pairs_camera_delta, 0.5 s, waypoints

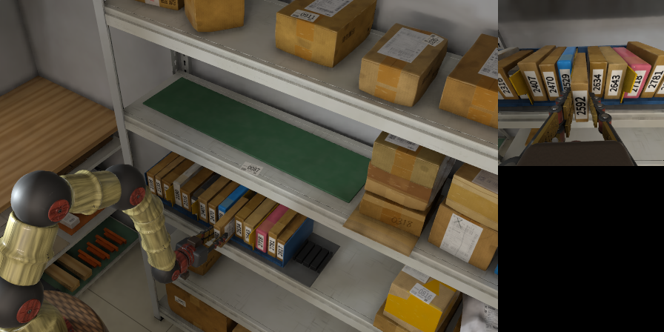R -102 229 1860, 52 -27 81, 84 36 -41, 27. Base. Camera 1483, 0 -75 -67

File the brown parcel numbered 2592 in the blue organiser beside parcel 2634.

position x=-6 y=+7 z=-7 rotation rx=-0.3 ry=+0.4 rz=+0.9 grip=+15 | base forward=+0 left=+0 turn_left=+0.0
